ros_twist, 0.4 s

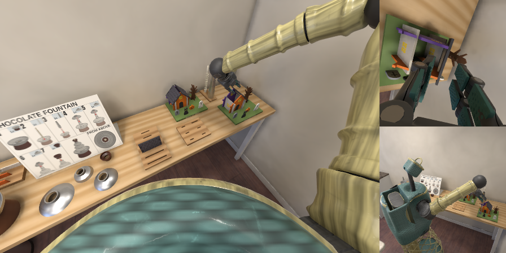R 825 -280 199, 36 -58 -73, 38 -62 68, 36. Base. Head -1 51. Camera 126 -2 697, 63 -1 -78, -2 -100 0

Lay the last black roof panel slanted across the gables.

twist: {linear: {x: -0.088, y: 0.142, z: 0.002}, angular: {x: 0.39, y: 0.16, z: 0.55}}
gripper: {position: 0.036}
cmd_vel: {linear: {x: 0.000, y: 0.000}, angular: {z: 0.000}}
head: {pan: 0.00, tilt: 0.00}
